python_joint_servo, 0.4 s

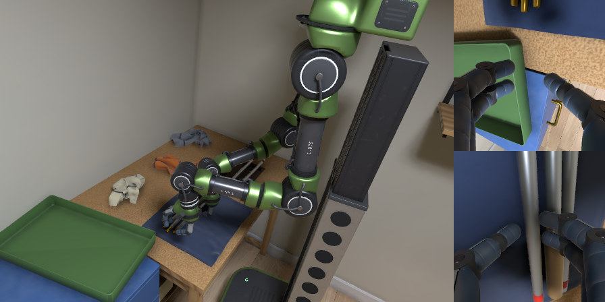R joints -44 9 65 12 -83 50, 406 64 28, 42 -6 -91, 90 -13 42, 20, tips 0 -18 145, 12 18 146, -12 20 146. L joints 14 -14 109 -6 -108 -23, 394 288 143, 42 -6 -91, -90 13 -43, 30, tips 0 24 146, 12 -23 146, -12 -23 146. Torso joints 816. Base. Camera 36 956 939, 25 -81 -52, -92 -37 13
right.servo_j([-0.774, 0.150, 1.136, 0.209, -1.449, 0.871])
right.gripper.move(0.020)
right.move_thumb(0.000, -0.018, 0.145)
right.move_index(0.012, 0.018, 0.146)
right.move_middle(-0.012, 0.020, 0.146)
left.servo_j([0.247, -0.242, 1.897, -0.101, -1.893, -0.408])
left.gripper.move(0.030)
left.move_thumb(0.000, 0.024, 0.146)
left.move_index(0.012, -0.023, 0.146)
left.move_middle(-0.012, -0.023, 0.146)
torso.move(0.816)
base.move(0.000, 0.000, 0.000)

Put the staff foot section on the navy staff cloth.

right.servo_j([-0.773, 0.138, 1.173, 0.208, -1.473, 0.875])
right.gripper.move(0.027)
right.move_thumb(0.000, -0.024, 0.145)
right.move_index(0.012, 0.022, 0.146)
right.move_middle(-0.012, 0.022, 0.147)
left.move_index(0.012, -0.024, 0.146)
left.move_middle(-0.012, -0.024, 0.147)
